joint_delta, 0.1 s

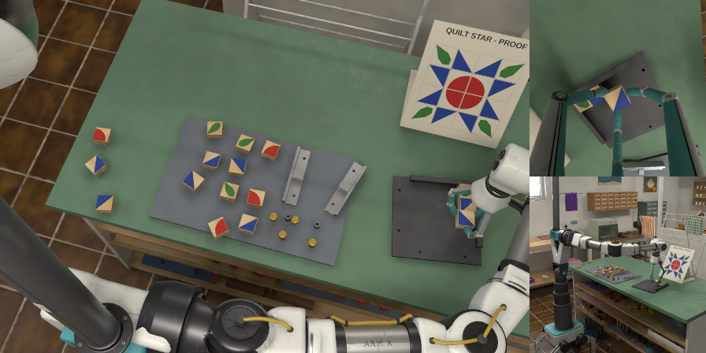R joints 72 79 -67 65 -94 89 36, 489 -638 68, 0 0 -100, -63 78 0, 41, tips 0 -28 199, 21 12 199, -24 13 199. Torso joints 325. Base. Camera -72 -283 1333, 39 10 -91, 25 -97 0

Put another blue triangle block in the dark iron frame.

R489496496495503486491485t500511497i494496498m511489496
